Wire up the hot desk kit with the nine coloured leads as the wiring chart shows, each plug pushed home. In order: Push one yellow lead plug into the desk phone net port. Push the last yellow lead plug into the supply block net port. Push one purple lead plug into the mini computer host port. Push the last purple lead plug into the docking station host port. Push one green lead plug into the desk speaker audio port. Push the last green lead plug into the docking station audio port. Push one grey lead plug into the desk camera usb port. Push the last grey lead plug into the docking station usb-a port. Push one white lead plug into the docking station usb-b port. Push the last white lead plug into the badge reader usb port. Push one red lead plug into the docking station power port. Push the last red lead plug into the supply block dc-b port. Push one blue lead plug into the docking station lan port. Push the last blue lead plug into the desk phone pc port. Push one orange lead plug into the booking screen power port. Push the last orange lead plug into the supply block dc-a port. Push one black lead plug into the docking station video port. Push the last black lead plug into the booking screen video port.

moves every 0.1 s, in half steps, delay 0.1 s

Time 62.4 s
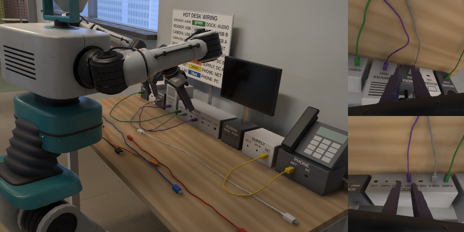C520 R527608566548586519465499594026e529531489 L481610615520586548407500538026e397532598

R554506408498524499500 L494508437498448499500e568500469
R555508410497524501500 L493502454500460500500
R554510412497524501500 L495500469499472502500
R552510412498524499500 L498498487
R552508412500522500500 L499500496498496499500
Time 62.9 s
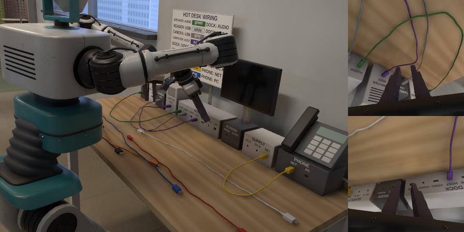C520 R542610541551586507487500599026e537532470 L480610604503586551400500506026e409532592

R552506413500522500500 L500500500
R548504419498524499500 L500500500500500500500
R538500430498524499500
R530498444500522500500
R521498460499518502500
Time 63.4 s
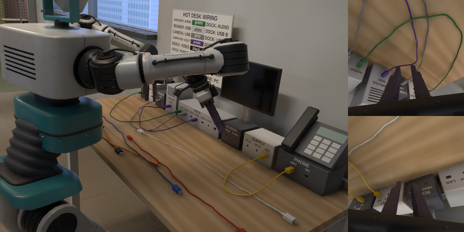C520 R554610520551586497508499600026e539534453 L480610604503586551400500506026e409532592

R512498474497512501500
R506498487498506499500
hold
hold
hold
B496500495
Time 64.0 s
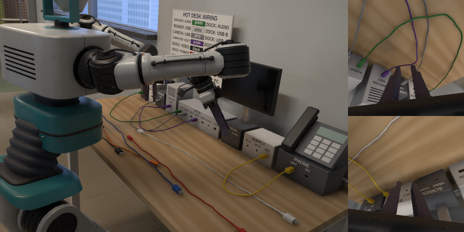C520 R555610517551586493514500599026e539534451 L480610604503586551400500506026e409532592

B486500483
B475501470
R499498496 L501496496 B473501467
L501498498 B482500478
hold
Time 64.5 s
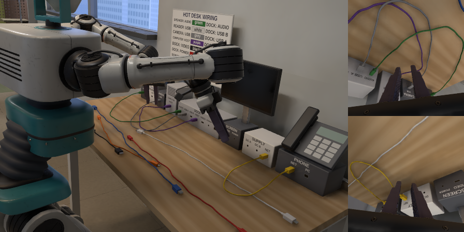C520 R551610496550586489522500598026e529534431 L484610590507586551401500514026e412532583

hold
hold
hold
hold
hold
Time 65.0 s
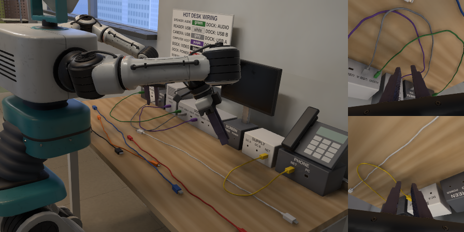C520 R551610496550586489522500598026e530534432 L484610590507586551401500514026e412532584

R507502483500506500500 L495502482500488500500
R518502462500514500500 L491504462500474500500
R528504442500518500500 L488506444500464500500
R535504427500522500500 L483504432500458500500
R539504414500524500500 L482502430500454500500
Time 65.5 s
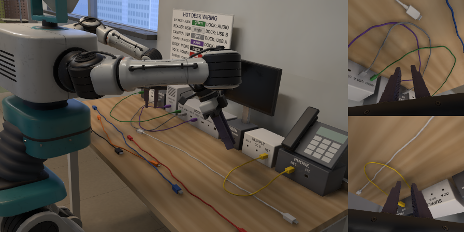C520 R557611484548586482535500594026e529536423 L481611578494586551401500489026e420534578

R542502406500524500500 L482502430500452500500e543510457
R545500403500524500500 L482506430498454499500e540512458
R547500403500524500500 L483510432498454499500e535520463
R544502405500526500500 L485520439500454500500e533524462
R544502405500526500500 L489528448500456500500
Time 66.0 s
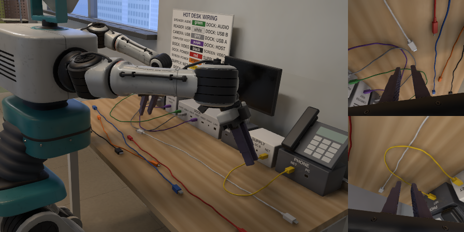C520 R569611458542587472556500583026e523541404 L476614559473586543415501447026e430539566

R545504403498524499500 L492528466500464500500
R544506405498524499500 L496522484498476499500
R543510409500524500500 L497512495498488499500
R541514416500524500500
R532518430498524499500 L500500500500500500500
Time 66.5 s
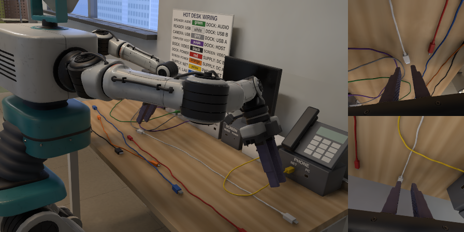C520 R582614430533587463575500566026e517545394 L475619554465587536428500431026e433543563

R525522447498522499500
R517520465501518498500
R508518480501512498500
R503510490500506500500
hold
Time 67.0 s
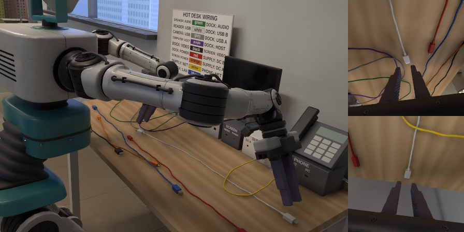C520 R585619423528587459583500556026e518545395 L475619555465587536428500431026e433543563

hold
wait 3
R501500503
hold
hold
hold
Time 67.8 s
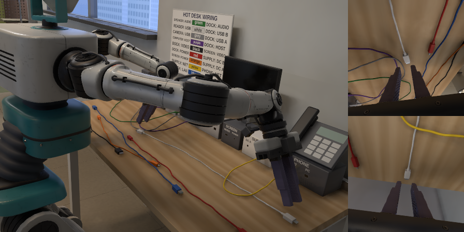C520 R585619423528587459583500556026e518545395 L475618555465587536428500431026e433543563

R499518502500502500500 L498510499500492500500
R499536504 L496520499500486500500
R501542503 L494524498500482500500
R500538500 L495522496500484500500
R500528500 L496528499500490500500
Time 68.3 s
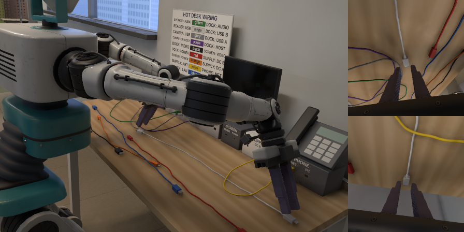C520 R585627424528587458583500556026e519546398 L474623554461587532437500423026e433547563

R500518500e504494508 L498534499e500512500
R499512502 L500530500e501514496
L502518501
L500510500
L500506500
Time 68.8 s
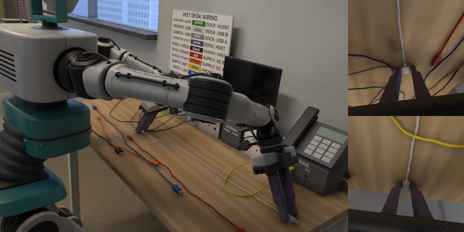C520 R585630424528587459583500556026e520545399 L474629554461587531438500422026e434551562

R500500500
hold
R500502500500502500474 L500500500500500500474
hold
R500500500
hold
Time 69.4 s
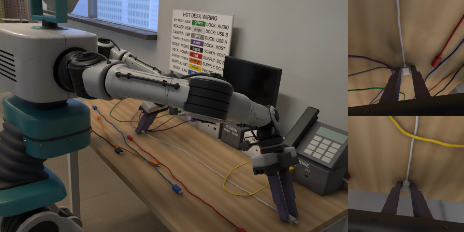C520 R585630424527587458584500555022e520545399 L474630554461587531438500422026e434551562

hold
hold
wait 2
R485490493500498500500 L507482504500502500500
R467478486500494500500 L514464509500506500500
R448468484500488500500 L516452515500514500500
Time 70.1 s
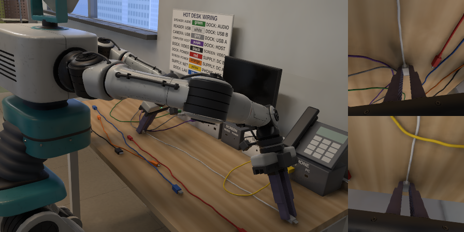C520 R581628422528587459582500557016e517546394 L475626555461587532436500423016e434549561

R432460489500482500500 L516450524500520500500
R417452504498478499500 L513452533500526500500
R408448520497478501500 L508454540500528500500
R408452541499476502500 L505460545502528501500
R415456558499476502500 L502464549502530501500e477466528
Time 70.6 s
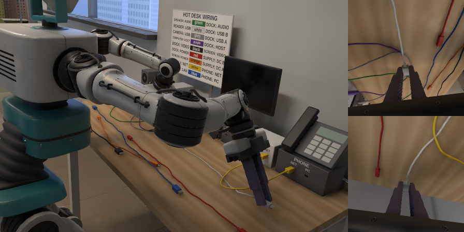C520 R561616425536586465570499571016e504551380 L478614563469587539421500438016e431540566

R423462573499476502500 L499468552500530500500e471464533
R431468588499476502500 L497472556500528500500
R439476594499476504500 L495478557500528500500
R444480600499474504500 L495482557499530502500
R449484604499474502500 L494484559500530500500
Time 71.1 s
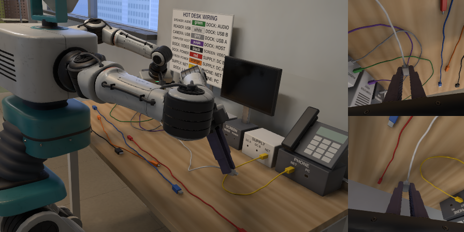C520 R542607447543587474552500586016e515545391 L478607578482586547407500463016e421533576

R454486607500476500500e559452600 L490486560500528500500
R460490609500476500500e551448606 L490488560500528500500
R464490610501474503500 L490490560500528500500
R468494611501474503500 L490494560500528500500
R470498612502474501500 L490496560500530500500e449492530
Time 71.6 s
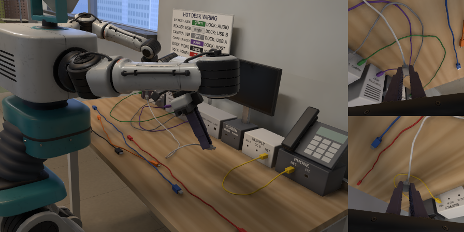C520 R531603477548587485530500596016e528533421 L475603595495586550400500490016e408530586

R473500613502474501500 L490498560500530500500e447492528
R474500611502474501500 L488500559500528500500e446498527
R478502612502474501500 L488502559500528500500e446502525
R480504613502474501500 L489504562500530500500
R482508614502474501500 L490508560500530500500
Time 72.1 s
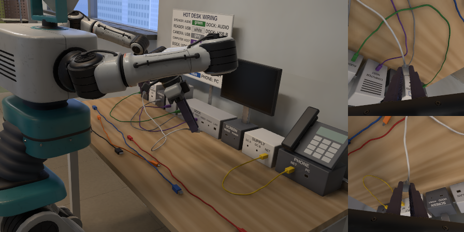C520 R524604508550587497506500600016e528530450 L473603611509587549402500519016e393530594

R483508614502474501500 L490510560500528500500
R486512613500474500500 L490512560500528500500
R488514613503474499500 L490512560500530500500
R492516615503474499500 L490514558500530500500
R492518613502474501500 L493518556501530498500
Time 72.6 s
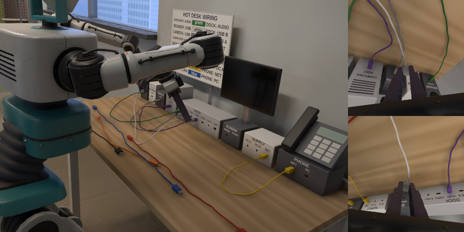C520 R520607542549587509480501598016e522533472 L470607630523587544412500548016e380534598

R495524611502474501500 L495522557501530498500e473514506
R497528610503474499500e465518560 L497524556500528500500
R500532601503474499500e467522553 L499528552502528501500
R502534589503474499500 L499532550502530501500
R505534573502474501500 L504536547501530498500
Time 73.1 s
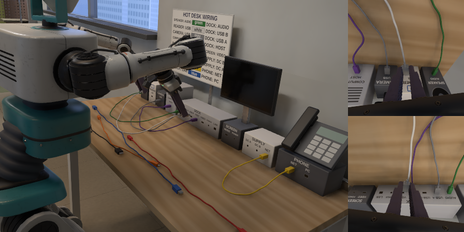C520 R518614569545587519459501591016e513539488 L469613643534587537427499568016e375540599

R508532555502474501500 L508538542501528498500
R508526536503480499500 L508532530502522501500
R506518521503486499500 L507522517502516501500
R504510508 L504510508
R504504501500498500500 L501504503
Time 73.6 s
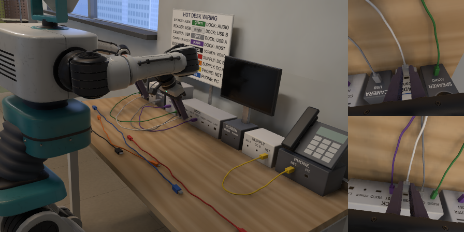C520 R519621580541587528443500582016e511544491 L471622652541587529443500582016e378546599

hold
hold
R508498507 L508498500
R513498512 L516498503
R511500512 L516500503
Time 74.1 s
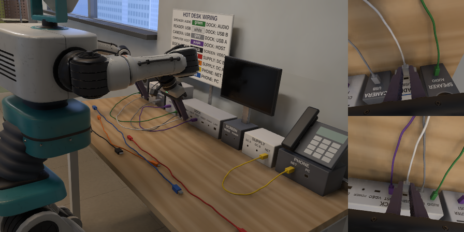C520 R521621582541587528443500582016e510544491 L473621652541586529443500582016e380547599

R510500507 L509500505
R508500507 L506500506
R508500507 L508500507
R510500507501500498500 L512500508
R516500509 L515502511
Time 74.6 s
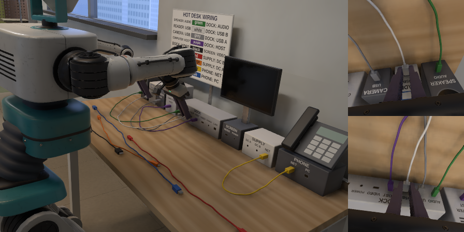C520 R523621583540587528443500582016e509545493 L475621653541587529443500582016e383548598

R522500515503500497500 L521502515503502497500
R528502519504500495500 L524502518504500495500
L521502515
R519500512
hold
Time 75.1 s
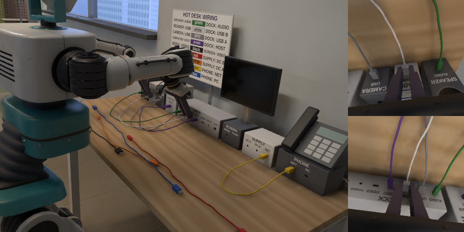C520 R524621584541587528443501582016e508546494 L476621654541587528443500582016e386549598

R519500512506500495500
hold
hold
R510500507 L510500507
R503500503503500497510 L505500504504500495510
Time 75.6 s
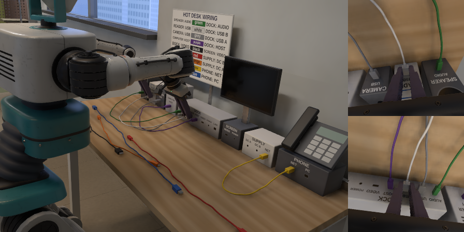C520 R524622584542586529443500582016e508546493 L476621654541587529443500582016e385549598

L504498501
R503498503
hold
R502500501
hold
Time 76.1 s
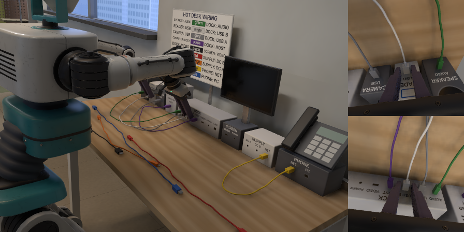C520 R525621584542586529443500582026e509545493 L477621654542586530443500582026e384548598

R499498497 L498498499
R495484494500502500500 L493484496500498500500
R491464487500504500500 L488464490500492500500
R493450469500510500500 L484446472500478500500e478452504
R503446449500518500496 L484442451500464500496
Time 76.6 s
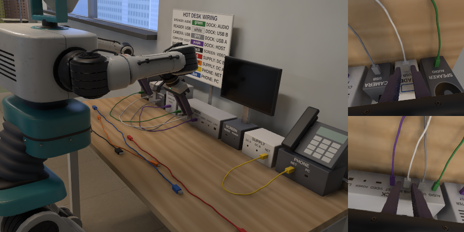C520 R523615581544586528446500584026e511541491 L474614651540585533436500577026e380543599

R520456429500524500500 L491458420497456501500
R534472418499524502500 L498482397497452501500
R544490413499524502500 L505502395499452502500
R548500412498526499500 L511514405499452502500
R549506415498526499500 L510514419497450501500
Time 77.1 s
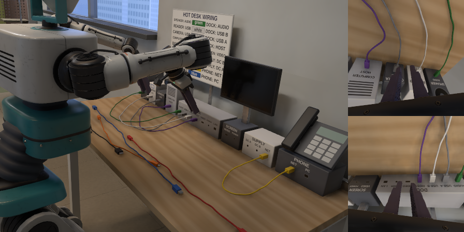C520 R532608559549586518467499594022e520535476 L474609627522586547409500542022e386534597

R551508417497526501500 L506506433498452499500e570494478
R551510417499526502500 L504500453500462500500e553488479
R551510417500526500500 L501498471499476502500e536494484
R551510417498524499500 L500498485497488501500
R548506421497524501500 L500500494498496499500
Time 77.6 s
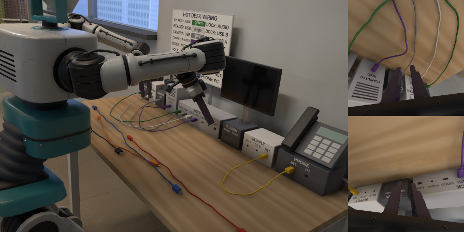C520 R546610536551586506490499600022e527535461 L475610615507586551401500514022e399532592

R540500431499526502500
R530498444500524500500
R521498460498518499500
R513498473498514499500
R507498485
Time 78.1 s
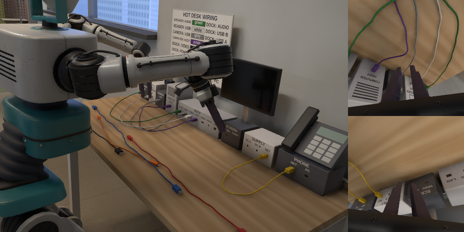C520 R553610522551586495509500600022e529535452 L475610615507586551401500513022e398532592

R501500496500502500500
hold
hold
B496500497
B485500489
B469501479
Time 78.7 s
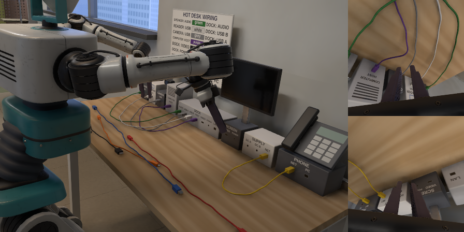C520 R553610520550586494511500599022e527535449 L475610614507586550401500514022e398533590

R499496496 B456501470
L501496496 B448501464
R501498498 L503498499 B447502463
B452502466
B462501473
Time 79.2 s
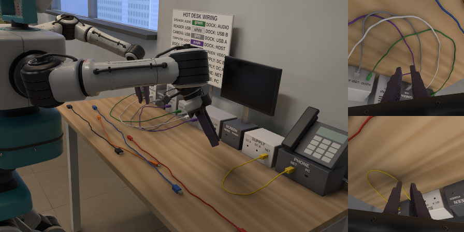C520 R539610483550586489523500597022e503535414 L473610586513586549403500526022e394533572

B477500484
R501504504 L499504504
hold
L501504503
hold
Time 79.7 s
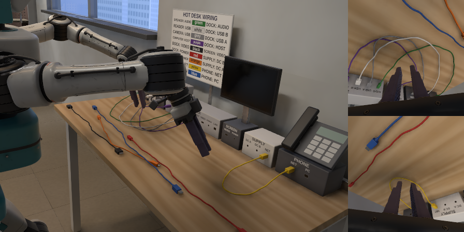C520 R533610472549586487527500596022e498535408 L472610578515586549405500530022e392533568

R501498498
hold
hold
hold
R506502481500506500500 L498502480500490500500
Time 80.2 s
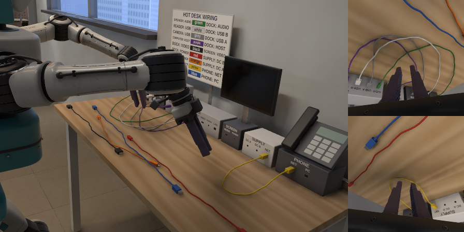C520 R534610472549586486527500596022e497535408 L471610577515586549404500529022e393533568

R511504459500514500500 L494506458500476500500
R517506438500520500500 L492506437500466500500
R522504423500524500500 L488504423500460500500
R524502409500526500500 L487502414500458500500
R527502399499528502500 L487502412499458502500e554506446
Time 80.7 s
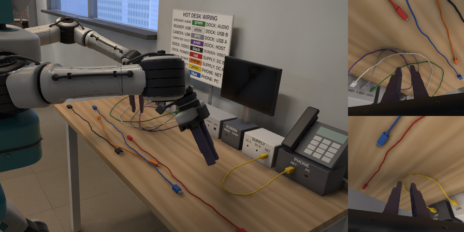C520 R539611451545586476547499588022e497537397 L468611557497586551400500494022e404534559

R528502396499528502500 L487506412499458502500e551510445
R528502396500526500500 L489512415500458500500e546516445
R528504398500526500500 L489522427500458500500
R528506398500526500500 L490528445500458500500
R528510404498526499500 L494528465498468499500
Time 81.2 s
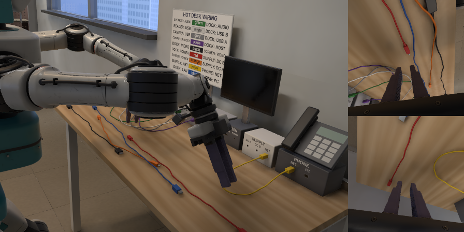C520 R546612425538587467566499575022e493539379 L466616539479586546409500459022e416540544

R525514412498528499500 L499522483498478499500
R521518427500528500500 L500512494
R516522442500524500500 L501504498500498500500
R509522463500520500500
R506518481500514500500
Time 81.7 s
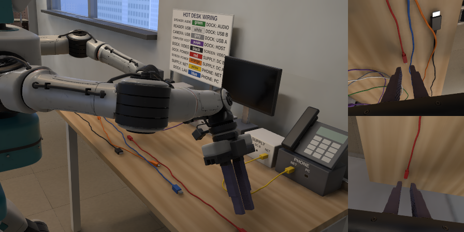C520 R551617407528587459582500557022e490542374 L465619537474586544414500450022e418543542

R502510492
R501502498498502499500
R500500500
hold
R500504500 L500504500
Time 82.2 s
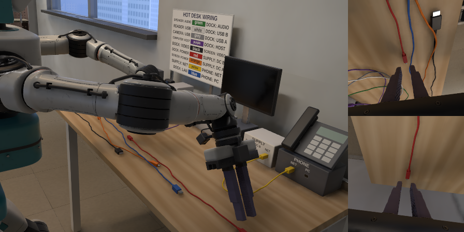C520 R551619406527586458584500554022e491542374 L465619537475586544413500450022e418543542

R502518501500498500500 L500518500500494500500
R504534501 L500534500500490500500
R504542501e503504509 L500540500
R502538501 L500538500
R499526502 L500528500e501512496
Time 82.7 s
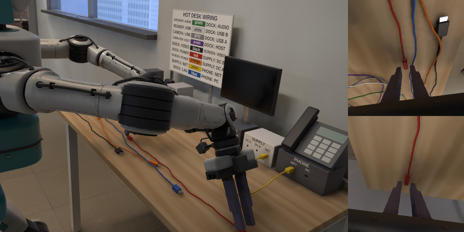C520 R552627406528586458583500555022e492544377 L465627537472586542416500446022e419549540

R500520500 L500520500e501502496
R500512500 L500512500
R500506500 L500506500
R500502500
hold
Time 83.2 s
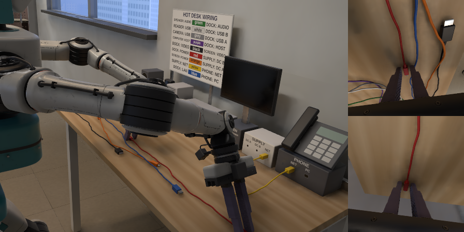C520 R552630406528586458583500555022e492545377 L465630537473586542416500446022e419549539

R500500500502500501478 L500500500500500500478
hold
hold
hold
hold
hold
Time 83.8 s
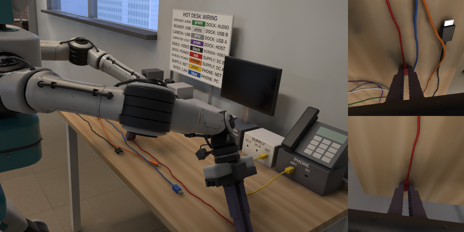C520 R552630406527587459583500555011e492545377 L465630537473586542416500446011e419549539

hold
hold
R499482504500496500500 L503480499
R499460510500492500500 L503462497500504500500
R497440524500484500500 L501454496500508500500
R492430539498476499500 L501454498500514500500
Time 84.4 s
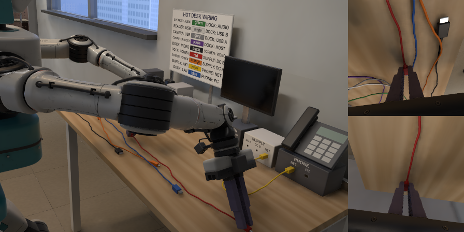C520 R551622409530587461579500561011e491542375 L466623536474586543414500449011e419545540

R485430560498470499500 L502454501500518500500
R477436581500466500500 L501454504500518500500
R470454597499466502500 L498456508500518500500
R465476606499466502500 L494458513500518500500
R462494610500464500500 L490466524499518502500e480468525
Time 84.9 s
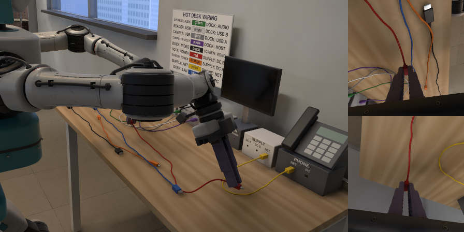C520 R545608432541587472557500582011e493537381 L465611538483586547406501465011e415537546

R460504609500464500500 L486474531499518502500
R460508609502464501500 L482488536500518500500
R461510607502464501500e511492560 L481502540500518500500
R465508600502464501500 L479508540501518503500
R468502591500466500500 L479508540501520503500
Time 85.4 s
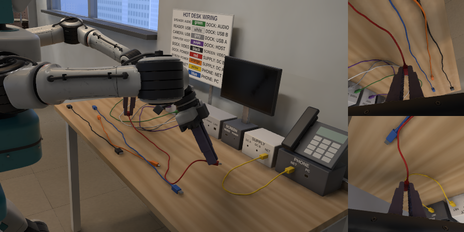C520 R534609461549586487525500597011e497535397 L461608548491586550402500482011e407533556

R473498575500466500500 L481506540500520500500
R479494561502466501500 L481502540500518500500
R484494543502472501500 L484494531500514500500e467486525
R492494527500482500500 L489490522500508500500
R496496513500490500500 L495494511500504500500
